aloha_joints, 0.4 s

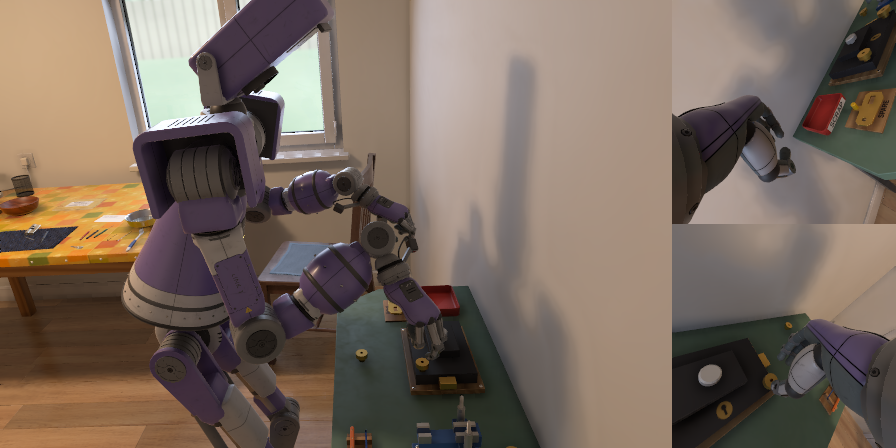R joints 21 1 -19 120 -38 -108 62, 404 -182 98, 5 -1 -100, 52 -85 4, 33, tips 15 23 124, 24 71 126, 6 71 125, -10 40 66. L joints 4 35 4 127 43 -56 -22, 419 239 125, 34 4 -94, -77 59 -25, 9, tips 17 -30 106, 18 -64 107, 6 -44 74, -10 -40 66. Torso joints 493. Base. Camera 266 -961 686, -2 92 -38, 100 -1 -6
[0.072, 0.619, 0.077, 2.218, 0.746, -0.984, -0.392, 0.10, 0.017, -0.030, 0.106, 0.018, -0.064, 0.107, 0.006, -0.044, 0.074, -0.010, -0.040, 0.066, 0.369, 0.014, -0.340, 2.094, -0.661, -1.883, 1.079, 0.35, 0.015, 0.023, 0.124, 0.024, 0.071, 0.126, 0.006, 0.071, 0.125, -0.010, 0.040, 0.066, 0.493, 0.000, 0.000, 0.000]

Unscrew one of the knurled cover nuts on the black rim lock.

[0.071, 0.620, 0.078, 2.219, 0.749, -0.984, -0.392, 0.10, 0.018, -0.029, 0.106, 0.018, -0.064, 0.108, 0.006, -0.044, 0.074, -0.010, -0.040, 0.066, 0.435, -0.009, -0.354, 1.955, -0.673, -2.004, 1.282, 0.35, 0.015, 0.023, 0.124, 0.023, 0.071, 0.125, 0.006, 0.071, 0.125, -0.010, 0.040, 0.066, 0.493, 0.000, 0.000, 0.000]
